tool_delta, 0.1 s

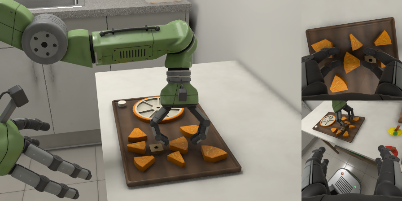R -168 345 481, 55 63 55, 62 13 -78, 126, tips 18 -74 147, 18 74 147, -18 74 147, -18 -74 147. L 60 480 718, 0 92 -39, -100 0 -1, 54, tips 18 34 134, 18 -35 134, -18 -35 134, -18 35 134. Camera 518, -1 45 89, 100 2 0

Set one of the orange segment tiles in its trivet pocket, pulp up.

R500499500 L499501499501500500500t500500500i500501500m500501500r500499500
